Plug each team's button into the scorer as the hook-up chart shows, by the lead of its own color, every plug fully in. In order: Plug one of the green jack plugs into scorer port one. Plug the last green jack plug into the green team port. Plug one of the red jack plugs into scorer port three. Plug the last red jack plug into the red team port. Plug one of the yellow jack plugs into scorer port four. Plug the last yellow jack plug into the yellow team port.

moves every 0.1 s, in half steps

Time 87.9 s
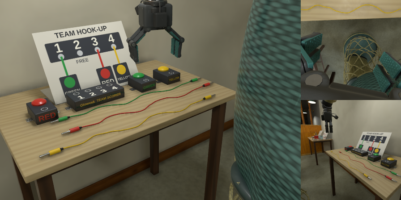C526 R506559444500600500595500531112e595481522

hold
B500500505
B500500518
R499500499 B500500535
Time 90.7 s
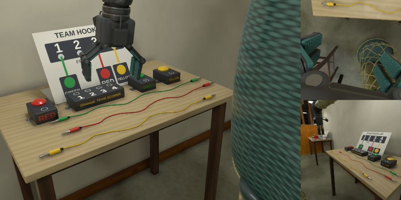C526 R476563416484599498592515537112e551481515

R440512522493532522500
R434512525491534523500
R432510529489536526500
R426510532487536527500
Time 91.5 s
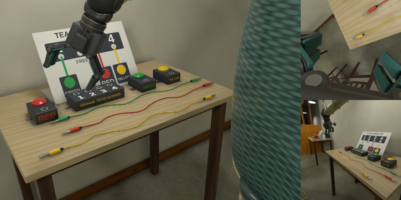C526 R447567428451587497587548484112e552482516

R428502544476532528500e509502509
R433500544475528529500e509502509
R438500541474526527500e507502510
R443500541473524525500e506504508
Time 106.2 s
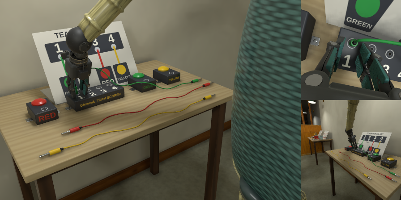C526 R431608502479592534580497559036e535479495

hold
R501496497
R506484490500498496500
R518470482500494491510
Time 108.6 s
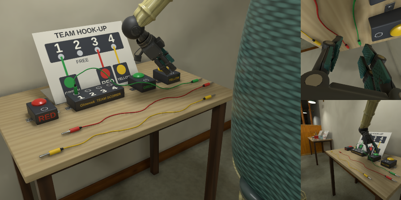C526 R522596537561573530488471595046e574471526

R581506557493478465500e510508511
R583508556494478467500e510508511
R581508557496478466500e510508511
R579508556496478466500e507510510
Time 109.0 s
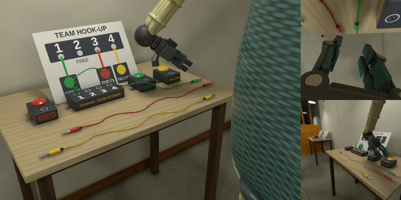C526 R538597548571560536469480593046e577473528

R574514552494478467500e500514509
R563520544494480467500e488520506
R541532531495480469500e471532504
R518542518495482473500
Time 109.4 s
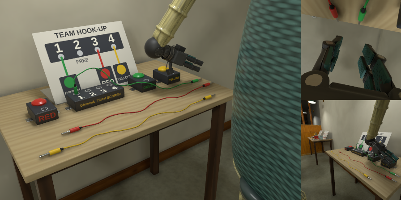C526 R551601557577545545453493588046e575477530

R504536507497486481500
R500526500498490488500
R500512500
hold
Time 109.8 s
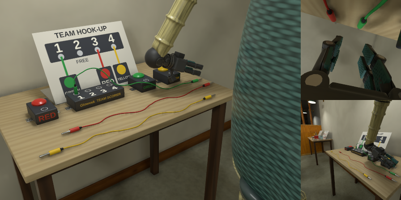C526 R551607558578538550446500584046e569483529

hold
R500502500500500500479
R500508500500498500500
R498518501500496500500
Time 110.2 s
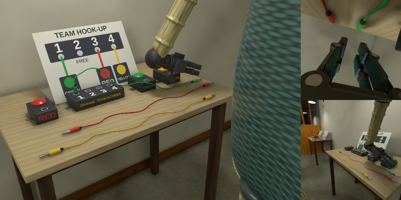C526 R551609558577538551445500584025e568484529

R499528503500496500500e492522506
R497534504502494499500e489530508
R499536503
R500530500500498500500
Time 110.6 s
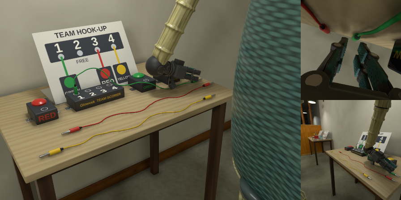C526 R551616559576537553443500582025e566489531

R500520500
R500514500
hold
hold
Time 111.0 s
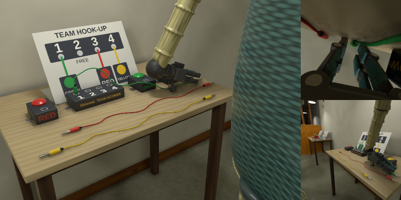C526 R551619559576537553443500582025e564492531

R499498498500500500475
hold
hold
R500500500
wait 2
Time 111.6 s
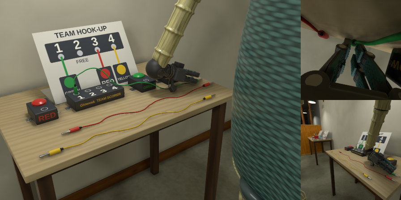C526 R551618559576537553443500582013e564492531

R495488498500502504500
R490474494501504506500
R484452490502508512500e526462498
R477440487502512517500e535452498
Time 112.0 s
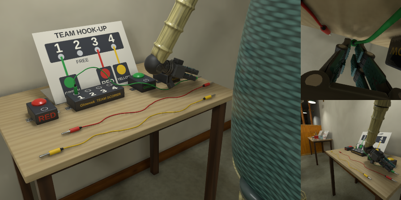C526 R549613558576540552445496583013e567487530

R470436486502516521500e538448496
R468442485503518523500e536454495
R465452484505520527500e535464498
R465460484506522529500e536470499
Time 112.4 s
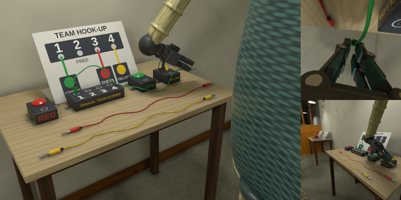C526 R542601555573553543458485589013e575477529

R465466484504522529500e534474500
R465470484505522531500e535476502
R465470484505524531500
R468470485505522531500
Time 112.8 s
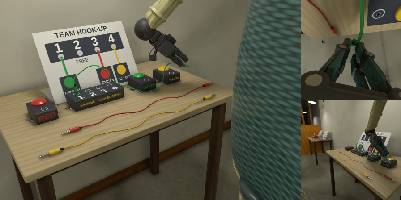C526 R534594551566567534478474594013e582471530

R468470483505522531500
R470470482504522529500
R468472483504522529500e540482504
R469476484505522531500e541486506
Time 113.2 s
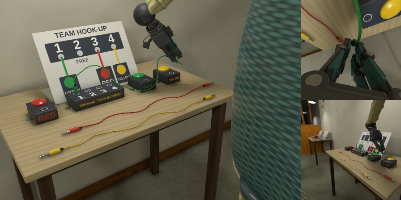C526 R527587548554580527500468595013e590466529

R468482485505522531500
R466486486503522532500
R463490485505522531500
R466492486505520531500
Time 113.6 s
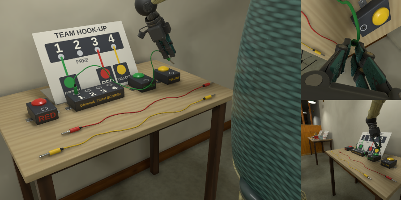C526 R520584545538590522523467592013e596463530

R466494486505520531500e528494506
R466494486503522532500
R465496484503522532500
R467496484505522531500
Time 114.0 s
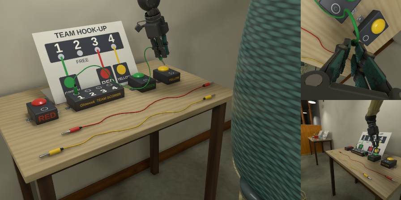C526 R513583542520596521545472585013e601461530

R466496482505522531500
R466498482505520531500e517492498
R467500484505520531500e512494498
R469502484505522531500
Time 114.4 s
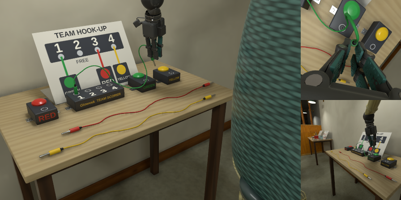C526 R505583538501597523563482575013e604459529

R472508485504520529500
R477516490504518529500
R485528497505518527500
R493534504503516523500e493502499
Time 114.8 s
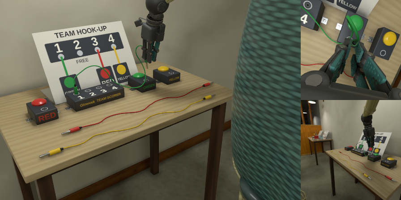C526 R500586536486595527575493566013e603457527

R497530504502512517500
R502522504501506511500
R503510501500502504500
hold
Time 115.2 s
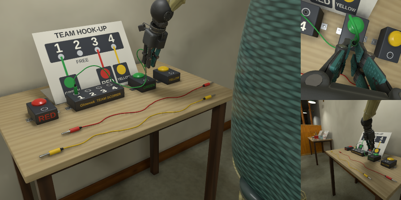C526 R500591537477593529580501560013e602457527

R500500500
hold
hold
R504496500502494499500
R511492499503484501500
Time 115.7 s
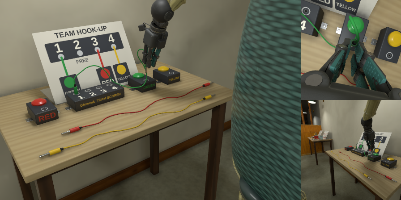C526 R500591537477593529578500563013e602457527

R520486499501474502500
R524482499499466503500e564506519
R522482500500464500500e567512521
R517486502500462500500e561518522
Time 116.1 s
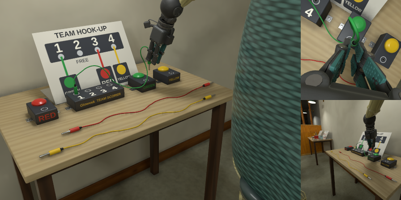C526 R505588537469592523560500580013e614458530

R505498506500462500500e547526525
R496508509500464500500e531536529
R489516513500464500500
R484516513499464503500
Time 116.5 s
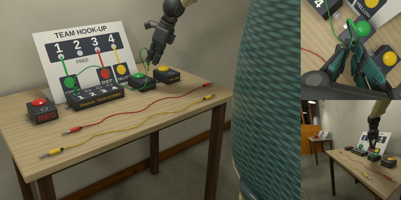C526 R504590539465593513536500593013e622465536

R487514509499470503500
R490510507501480502500
R495504503500490500500
hold
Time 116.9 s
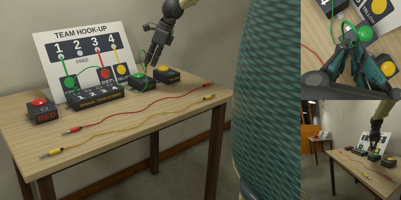C526 R502591541463592508524501597013e624472540

hold
R500500500
hold
hold
hold
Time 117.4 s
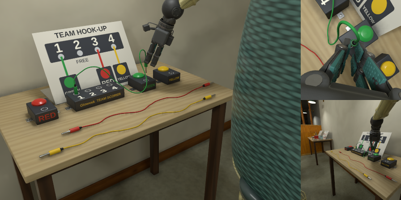C526 R502592541463592508524501597013e624472541

R500504500
R500512500
R500520500
R498524501499498498500
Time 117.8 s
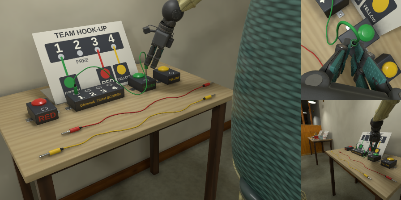C526 R502595541463592508523501597013e623472541

R498524501e491516509
R500524500e493514508
R501522497e491510505
R501522497e488508504
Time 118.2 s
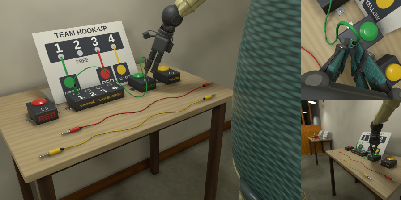C526 R502600541463593507523501597013e621475542

R499524498e488508504
R500524500e488510504
R500526500e488510504
R500528500e487512505
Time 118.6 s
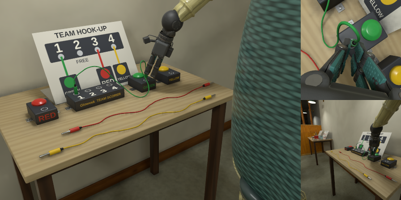C526 R502605541463592508523501597013e618477543

R500530500
R502534499
R500536500
R500528500
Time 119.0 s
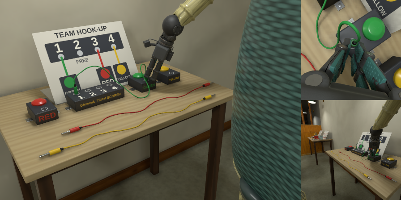C526 R502608541461592508523501597013e617478544

hold
hold
R502510499
R500500500
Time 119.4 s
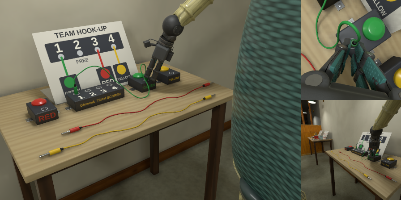C526 R502608541462592508523501597013e616478544

R500496500
hold
hold
R500498500500500500523
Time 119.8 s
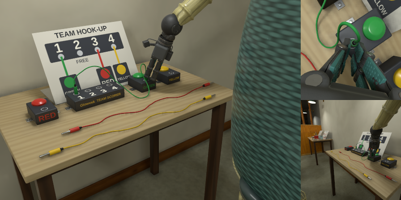C526 R502608541463593507523501597013e616478543

hold
hold
hold
R505494497502500499500
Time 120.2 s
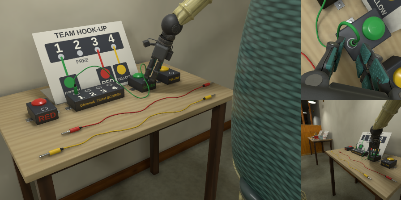C526 R502608541463593507523501597036e616478544

R513482495501498497500e517490498
R526468493503496492511e527484495
R541456492503494485500
R549458490504492478500
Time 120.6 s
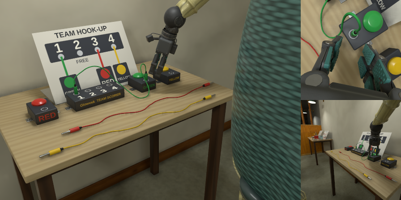C526 R509600540470595508519498598047e621474542

R553468488506488472500
R550478488507486469500
R550482488507486465500e486474482
R550486488507486465500
